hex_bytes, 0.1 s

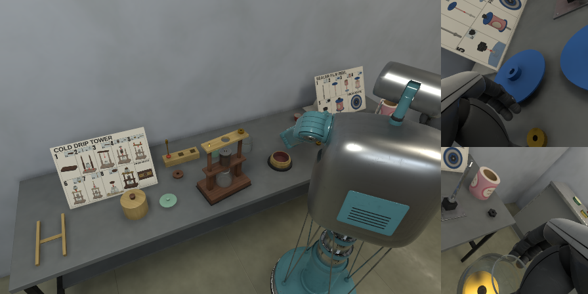R 955 783 1061, 0 100 0, 69 0 72, 51, tips 15 12 124, 21 77 126, 4 78 125. L 620 1043 1310, 0 100 0, -35 0 -94, 50, tips 15 -14 124, 21 -79 126, 4 -80 125. Base. Camera 1104, 1 65 76, 100 -2 0

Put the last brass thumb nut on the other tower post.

8008008008008008009F38008008008008008008008008008008008008008008007A3800800800800800800800800800800800800
